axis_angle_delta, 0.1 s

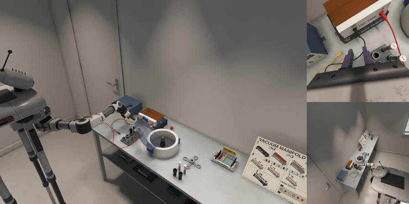R 849 -293 118, 57 -22 -79, -33 -94 2, 29. Base. Camera -134 -1388 1177, 64 56 -52, 65 -76 -1

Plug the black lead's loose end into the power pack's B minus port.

position: -2.6 2.1 -0.4; rotation: 0.03 0.03 -1.00 12.5
base: 0.0 0.0 0.0
